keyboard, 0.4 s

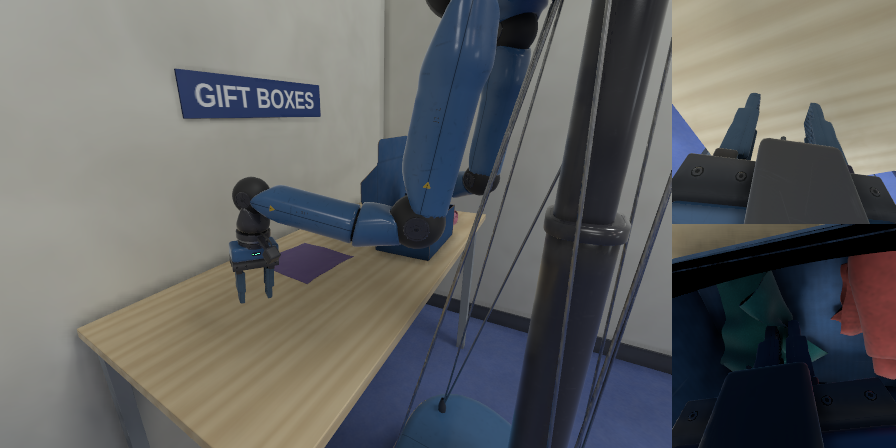R 273 422 1162, -13 97 -19, 55 23 80, 10. L -193 354 613, -10 99 4, 90 7 43, 48. Base. Camera 471, -1 31 95, 100 4 0

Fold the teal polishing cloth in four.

R> d14 f17 w19 k4 j2 x4
